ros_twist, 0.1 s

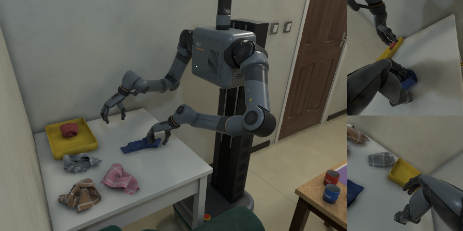R 541 -193 881, 1 0 -100, 99 -15 1, 62, tips 17 7 124, 27 86 125, 6 86 124, -16 87 121. L 389 -9 801, 12 -10 -99, -71 68 -15, 39, tips 17 -19 123, 26 -74 125, 6 -75 125, -15 -75 121. Base. Camera 859 926 1477, -45 -77 -46, -86 51 0

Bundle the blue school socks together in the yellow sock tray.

right_twist: {linear: {x: 0.000, y: 0.000, z: 0.000}, angular: {x: 0.00, y: 0.00, z: 0.00}}
right_gripper: {position: 0.062}
right_thumb: {thumb_x: 0.000, thumb_y: 0.000, thumb_z: 0.000}
right_index: {index_x: 0.000, index_y: 0.000, index_z: 0.000}
right_middle: {middle_x: 0.000, middle_y: 0.000, middle_z: 0.000}
right_ring: {ring_x: 0.000, ring_y: 0.000, ring_z: 0.000}
left_twist: {linear: {x: 0.006, y: -0.003, z: -0.001}, angular: {x: -0.09, y: -0.09, z: 0.00}}
left_gripper: {position: 0.032}
left_thumb: {thumb_x: -0.001, thumb_y: -0.026, thumb_z: 0.000}
left_index: {index_x: -0.001, index_y: 0.025, index_z: 0.000}
left_middle: {middle_x: 0.000, middle_y: 0.026, middle_z: 0.000}
left_ring: {ring_x: 0.001, ring_y: 0.020, ring_z: 0.000}
cmd_vel: {linear: {x: 0.000, y: 0.000}, angular: {z: 0.00}}
